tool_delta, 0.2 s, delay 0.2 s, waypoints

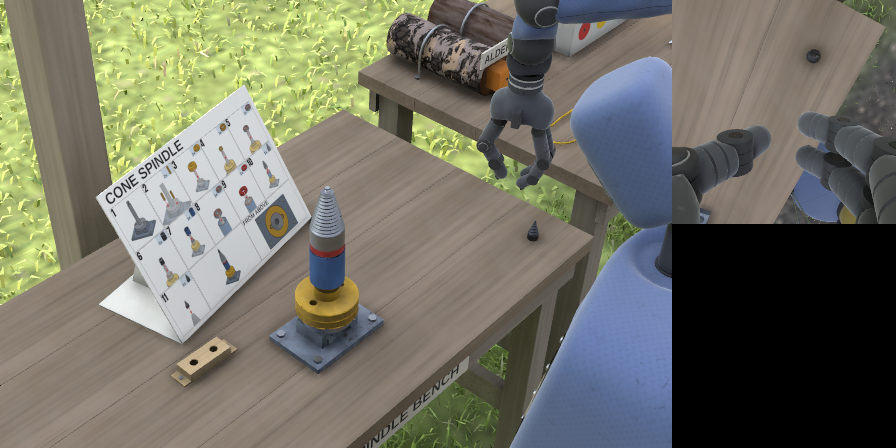R 332 1103 1535, 0 100 -1, 93 0 -38, 20, tips 0 -22 176, 15 20 178, -15 21 178. Base. Camera 1297, 0 62 78, 100 -1 0

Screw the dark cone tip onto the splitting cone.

R548535569499500429501t500500500i500500500m500500500 B500500500
